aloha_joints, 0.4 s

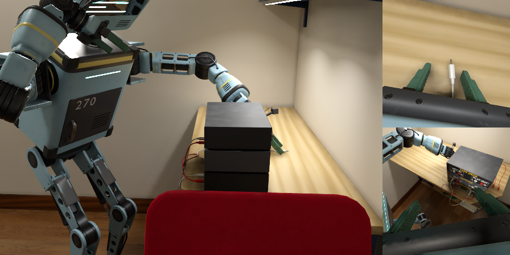R joints 116 42 -29 130 -75 90 20, 353 -107 447, 32 70 -63, 94 -33 12, 110. L joints 118 39 -123 68 -128 41 84, 721 414 16, 61 28 -74, 41 -91 -1, 61. Torso joints 390. Base. Camera 1164 -887 551, -53 78 -32, 83 56 -1
[2.052, 0.687, -2.150, 1.194, -2.240, 0.717, 1.471, 0.56, 2.020, 0.727, -0.510, 2.277, -1.300, 1.567, 0.356, 1.00, 0.390, 0.000, 0.000, 0.000]

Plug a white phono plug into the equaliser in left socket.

[2.052, 0.689, -2.149, 1.193, -2.239, 0.716, 1.469, 0.00, 2.020, 0.727, -0.511, 2.277, -1.301, 1.567, 0.356, 1.00, 0.390, 0.000, 0.000, 0.000]
